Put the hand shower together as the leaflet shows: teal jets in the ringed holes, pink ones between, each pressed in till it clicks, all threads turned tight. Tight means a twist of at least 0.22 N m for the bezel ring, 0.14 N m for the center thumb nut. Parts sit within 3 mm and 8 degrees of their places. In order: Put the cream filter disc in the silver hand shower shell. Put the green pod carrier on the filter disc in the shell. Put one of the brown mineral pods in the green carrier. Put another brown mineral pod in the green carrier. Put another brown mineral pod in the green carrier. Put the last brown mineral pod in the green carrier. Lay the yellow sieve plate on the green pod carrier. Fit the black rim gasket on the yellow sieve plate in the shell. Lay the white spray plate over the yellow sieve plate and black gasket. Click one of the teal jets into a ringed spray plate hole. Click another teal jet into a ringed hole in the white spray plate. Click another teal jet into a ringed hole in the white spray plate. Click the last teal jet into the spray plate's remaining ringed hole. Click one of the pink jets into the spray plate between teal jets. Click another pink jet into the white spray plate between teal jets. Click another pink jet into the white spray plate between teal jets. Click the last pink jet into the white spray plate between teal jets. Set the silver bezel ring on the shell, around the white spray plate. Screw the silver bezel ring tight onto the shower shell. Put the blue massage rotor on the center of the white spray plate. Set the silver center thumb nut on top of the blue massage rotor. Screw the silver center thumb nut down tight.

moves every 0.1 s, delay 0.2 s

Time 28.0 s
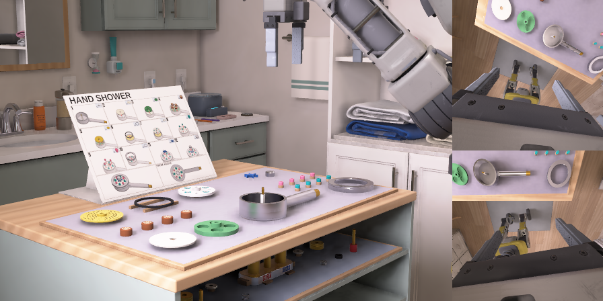C509 R580516657500600500548500587110e650473672 L529515603500600500548500588110e533472533

B501500517
hold
B500500501
B500500503
B500500505
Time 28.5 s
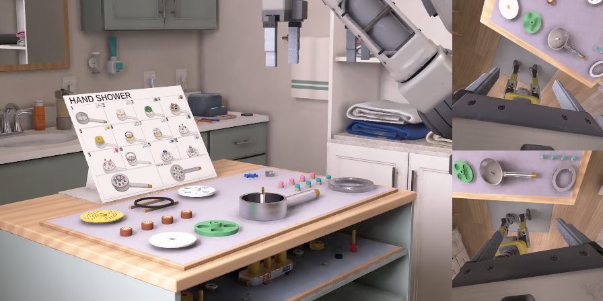C509 R575516654500600500543500590110e643473673 L527515598500600500543500590110e535472528

B501500507
B501500509
B501500511
L500500500 B501500512
B501500513
